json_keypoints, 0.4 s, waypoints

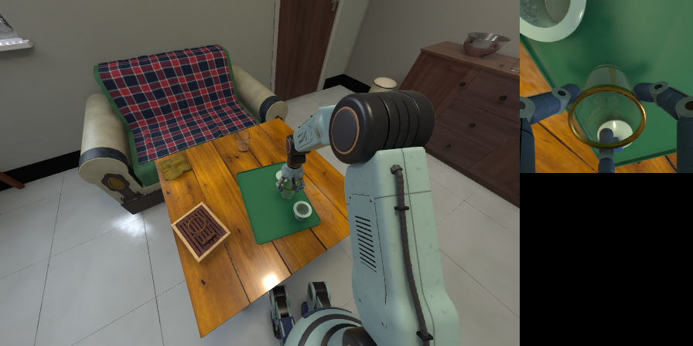R 497 28 770, 0 0 -100, 63 78 0, 64, tips 0 -39 146, 35 20 146, -34 20 146. Base. Camera 53 203 1431, 62 -5 -78, -9 -100 0
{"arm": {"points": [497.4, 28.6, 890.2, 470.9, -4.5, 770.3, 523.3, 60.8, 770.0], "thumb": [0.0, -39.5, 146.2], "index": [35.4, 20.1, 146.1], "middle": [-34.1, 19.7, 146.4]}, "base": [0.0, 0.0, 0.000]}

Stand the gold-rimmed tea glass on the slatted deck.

{"arm": {"points": [497.5, 28.6, 893.0, 476.1, 2.0, 773.2, 518.2, 54.4, 772.9], "thumb": [0.0, -23.9, 142.8], "index": [15.4, 9.1, 140.1], "middle": [-15.0, 9.4, 140.3]}, "base": [-0.3, 0.1, 0.000]}
